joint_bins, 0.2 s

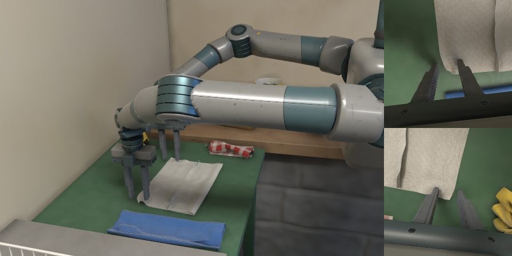R joints 97 22 -121 74 -74 66 -43, 709 -165 20, -2 0 -100, 100 1 -2, 40. L joints 98 13 -124 68 -68 64 -43, 723 106 21, -2 0 -100, -100 0 2, 41. Torso joints 747. Base. Camera 241 1066 694, 27 -88 -39, -96 -28 -4

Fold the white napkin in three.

127 128 128 128 128 127 128 80 128 128 128 128 128 128 128 81 128 128 128 128
